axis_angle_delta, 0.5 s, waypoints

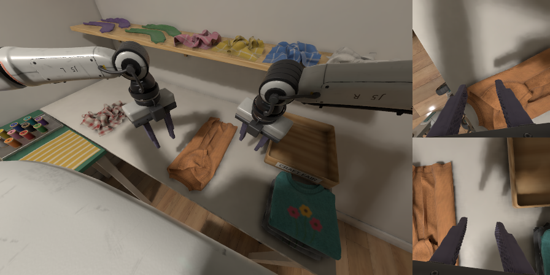R 479 15 906, 26 4 -96, -28 -95 -11, 50. L 367 294 906, 2 -2 -100, 92 -40 2, 51. Base. Head 24 49. Camera 141 32 1280, 60 26 -76, 41 -91 0

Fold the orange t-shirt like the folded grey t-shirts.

right position: -1.8 -0.1 0.1; rotation: 0.02 0.25 -0.97 8.2
left position: 0.1 1.0 0.0; rotation: 0.02 0.04 1.00 32.0
base: 0.0 0.0 0.0
